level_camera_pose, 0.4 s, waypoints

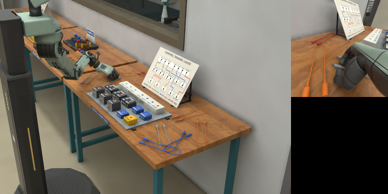R -230 1079 2526, 37 85 38, 81 -9 -58, 6, tips 23 39 127, 24 75 130, 8 53 90, -13 49 80. Base. Camera 1078, 0 44 90, 100 -1 0
R442770882537585538581491442006t500500500i500500500m500500500r500500500 B500500500

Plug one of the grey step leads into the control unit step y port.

R442770882537585538581491442001t499503501i500495500r500500499
